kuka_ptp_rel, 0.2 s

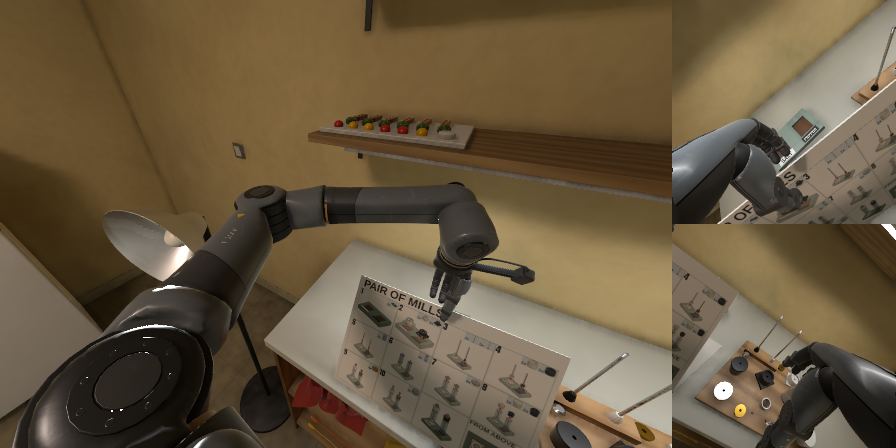R joints 4 7 23 144 19 -113 -7, 408 -365 263, 0 0 -100, 100 0 0, 96, tips 17 -13 122, 29 106 124, 6 107 125, -18 107 121. L joints 79 51 -65 98 -106 86 -115, 519 33 277, -30 -2 -95, -95 -5 30, 47, tips 17 -15 124, 26 -78 125, 6 -78 125, -15 -78 121. Torso joints 772. Base. Head 35 33. Camera 123 51 697, 69 48 -55, 57 -82 0

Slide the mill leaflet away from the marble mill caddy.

L: PTP_REL {A1 -0.98, A2 -2.29, A3 -0.55, A4 -4.59, A5 3.06, A6 1.01, A7 -1.97}
L: GRIP(39.5)
L: SET_thumb({thumb_x 0.0, thumb_y 1.5, thumb_z 0.0})
L: SET_index({index_x 0.3, index_y 1.1, index_z 0.0})
L: SET_middle({middle_x 0.0, middle_y 0.6, middle_z 0.1})
L: SET_ring({ring_x -0.3, ring_y -0.4, ring_z 0.1})
